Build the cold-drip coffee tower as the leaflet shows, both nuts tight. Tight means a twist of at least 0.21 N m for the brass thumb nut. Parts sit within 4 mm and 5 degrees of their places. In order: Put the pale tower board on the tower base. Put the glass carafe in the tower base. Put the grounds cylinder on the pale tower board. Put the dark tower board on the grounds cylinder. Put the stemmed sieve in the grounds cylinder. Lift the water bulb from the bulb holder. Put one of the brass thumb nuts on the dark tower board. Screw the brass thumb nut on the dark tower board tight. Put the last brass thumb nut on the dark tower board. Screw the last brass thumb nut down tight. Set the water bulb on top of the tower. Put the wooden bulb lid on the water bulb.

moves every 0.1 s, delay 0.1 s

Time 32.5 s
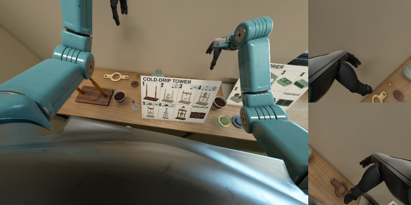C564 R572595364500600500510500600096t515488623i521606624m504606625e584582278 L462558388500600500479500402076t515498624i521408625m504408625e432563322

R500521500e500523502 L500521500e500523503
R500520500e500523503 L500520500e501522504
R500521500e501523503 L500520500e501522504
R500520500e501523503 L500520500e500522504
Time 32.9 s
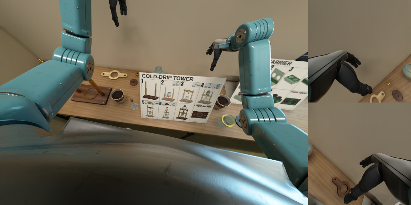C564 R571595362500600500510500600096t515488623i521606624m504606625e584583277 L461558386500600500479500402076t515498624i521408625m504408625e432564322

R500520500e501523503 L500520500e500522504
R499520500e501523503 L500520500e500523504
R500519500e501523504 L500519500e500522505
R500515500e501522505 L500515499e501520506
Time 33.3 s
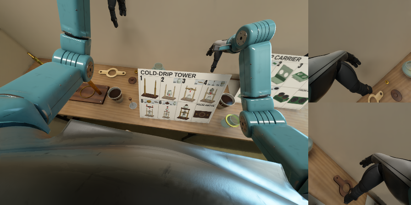C564 R571595360500600500510500600096t515488623i521606624m504606625e584584275 L461557383500600500479500402076t515498624i521408625m504408625e431565321

R500510500e501517505 L499510499e501515506
Re500509503 L500505499
hold
hold
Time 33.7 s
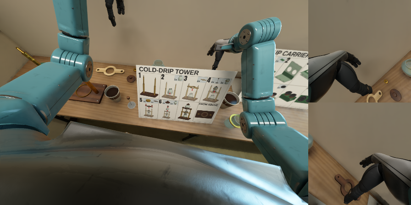C564 R570592358500600500510500600096t515488623i521606624m504606625e584583275 L460555381500600500479500402076t515498624i521408625m504408625e431563320

hold
hold
hold
L500500500
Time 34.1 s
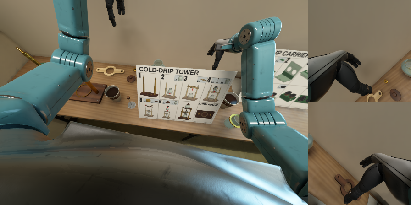C564 R570592358500600500510500600096t515488623i521606624m504606625e584583275 L460555381500600500479500402076t515498624i521408625m504408625e431563320

B500505503
B500515508
R498500500 B499526513
B499536518
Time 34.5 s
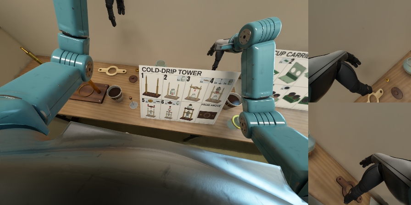C564 R570593358499600500510500600096t515488623i521606624m504606625e583583275 L460555381500600500479500402076t515498624i521408625m504408625e430563320

B498545522
B498552526
B498558529
B497563531
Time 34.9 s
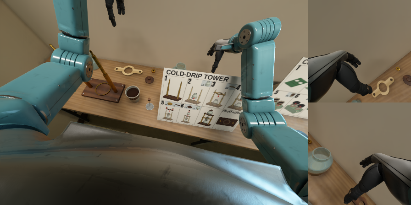C564 R570593358499600500510500600096t515488623i521606624m504606625e584583275 L460555381500600500479500402076t515498624i521408625m504408625e431563320

B497565532
B497566533
B497565533
B497562531
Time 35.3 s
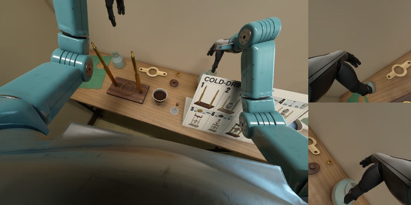C564 R570593357500600500510500600096t515488623i521606624m504606625e584583274 L460555381500600500479500402076t515498624i521408625m504408625e431563320

B497557529
B498551526
B499544522
B499536518
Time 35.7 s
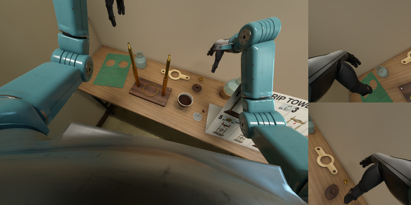C564 R570592358500600500510500599096t515488623i521606624m504606625e584583275 L460555381500600500479500402076t515498624i521408625m504408625e431563320

B499527513
B499516508
hold
hold
